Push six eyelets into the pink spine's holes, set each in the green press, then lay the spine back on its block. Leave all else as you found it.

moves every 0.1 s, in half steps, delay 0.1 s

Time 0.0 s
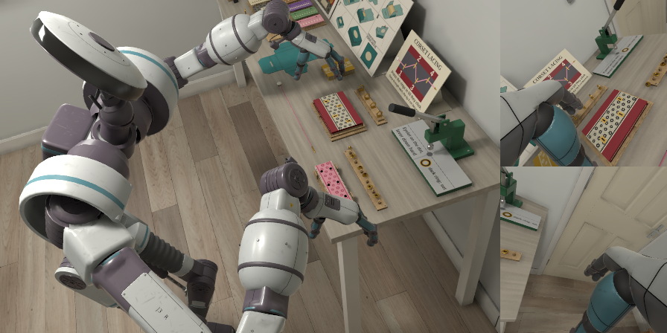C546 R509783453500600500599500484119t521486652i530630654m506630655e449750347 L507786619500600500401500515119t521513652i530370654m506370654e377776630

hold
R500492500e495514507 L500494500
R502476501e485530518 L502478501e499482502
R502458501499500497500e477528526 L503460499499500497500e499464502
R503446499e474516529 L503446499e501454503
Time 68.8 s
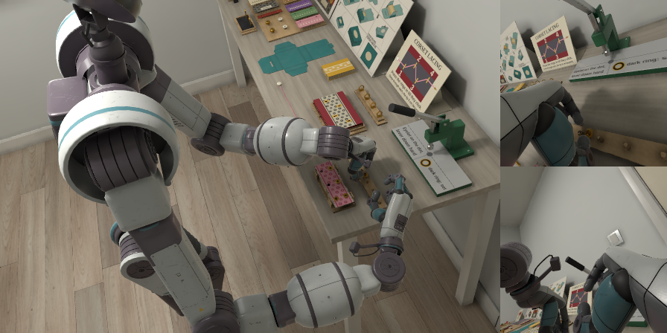C546 R541789494479516596569432526010t524537633i526580635m508554593e428794409 L532815533500600500445500416010t524464634i526420635m509446593e418789564

R501508503529492502500
R501508503523492502500
hold
hold
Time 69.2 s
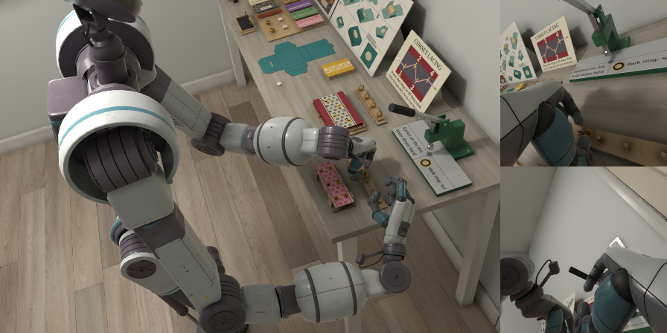C546 R541790494475500597568429518010t524537633i526580635m508554593e431795417 L532815533500600500445500416010t524464634i526420635m509446593e418789564

hold
R500500500500500500500
L502506501
L504514501
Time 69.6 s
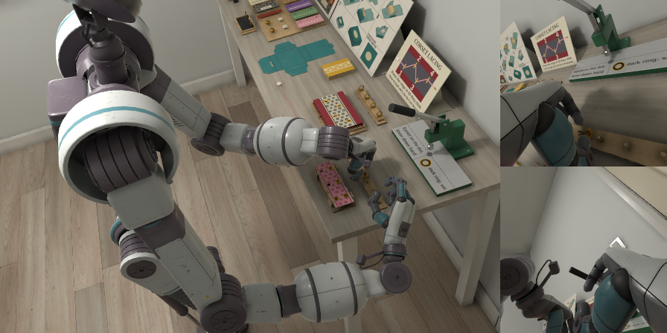C546 R541790494474500597568429518010t524537633i526580635m508554593e431795417 L532815533500600500445500416010t524464634i526420635m509446593e418789564

L502518501
L500518500
L500514500
L500512500
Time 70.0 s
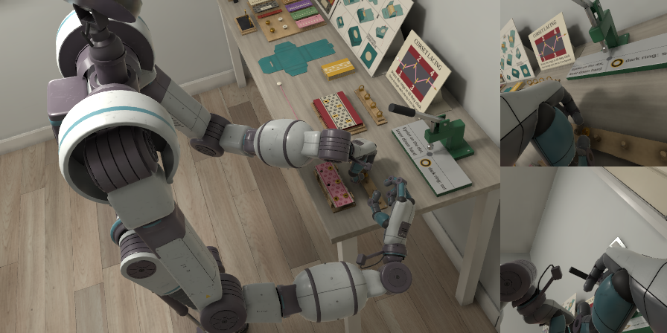C546 R541790494474500597568429518010t524537633i526580635m508554593e431795417 L532819533500600500445500416010t524464634i526420635m509446593e417790564

L500510500
L500510500
L500508500
hold
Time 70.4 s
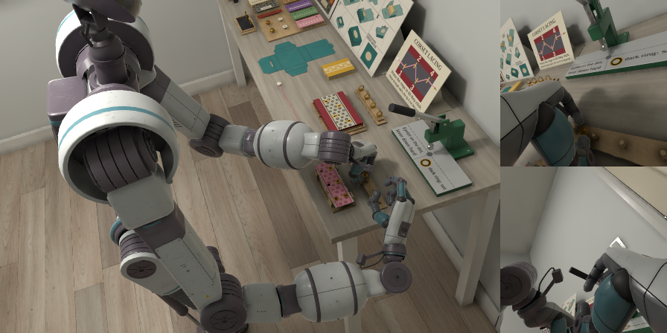C546 R541790494474500597568429518010t524537633i526580635m508554593e431795417 L532820533500600500445500416010t524464633i526420635m509446593e417790563

Li500499501
L500504500i500500501
Lt500496500i501504501
hold
L498504499t500496500i501505500
L498502499t500497500i500505500
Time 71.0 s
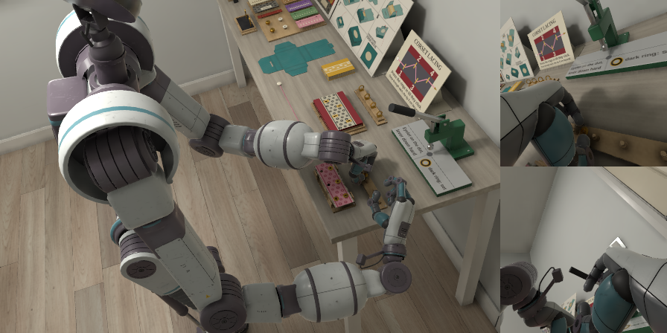C546 R541790494474500597568429518010t524537633i526580635m508554593e431795417 L533820534500600500445500416006t524461633i527423635m509446593e417790563

Li500505500
Lt500497500i500504501
Lt500497500i501504501
Lt500500499i500501500
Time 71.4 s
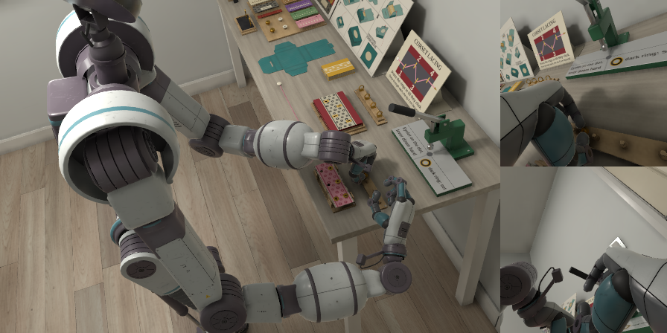C546 R541790494474500597568429518010t524537633i526580635m508554593e431795417 L532820534500600500445500416001t524458634i527428635m509446593e417790563

Lt500498498i500502498m500500498
Lt500496497i500504497m500501496
Lt501495497
Lt501494497i501505498m500500496
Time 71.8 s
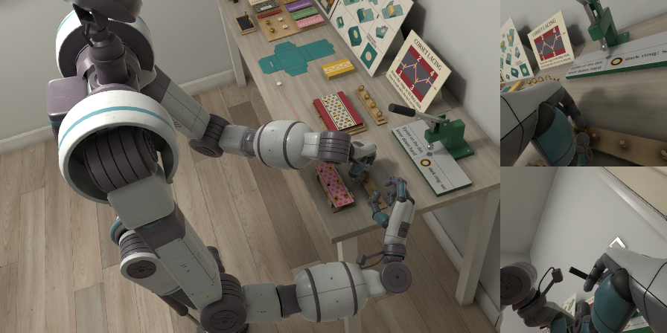C546 R541790494474500597568429518010t524537633i526580635m508554593e431795417 L532820534500600500445500416001t524459633i527428635m509446591e417790563

Lm500500496
Lt500494498m500500496
Lm500500496
hold
